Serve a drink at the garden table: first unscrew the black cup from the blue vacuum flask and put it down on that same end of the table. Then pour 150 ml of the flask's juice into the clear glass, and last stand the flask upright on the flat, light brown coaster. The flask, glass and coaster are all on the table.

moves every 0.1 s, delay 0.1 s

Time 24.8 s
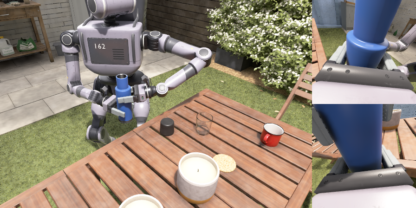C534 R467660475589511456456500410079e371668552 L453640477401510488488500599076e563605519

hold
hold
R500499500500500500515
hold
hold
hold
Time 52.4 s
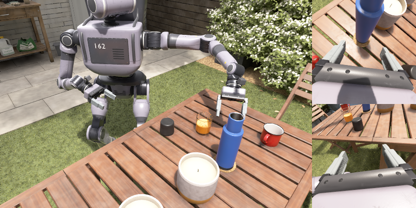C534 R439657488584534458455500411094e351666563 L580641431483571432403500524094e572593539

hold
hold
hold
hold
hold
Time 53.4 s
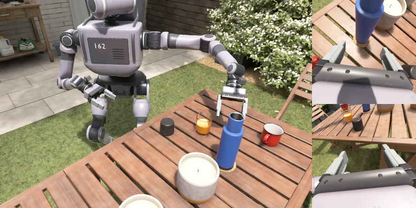C534 R439657488584534458455500411094e351666563 L580640431483571431403500524094e572593538

hold
hold
hold
hold
hold
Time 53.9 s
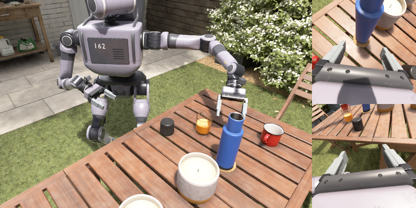C534 R439657488584534458455500411094e351666563 L580640431483571431403500524094e572593538

done
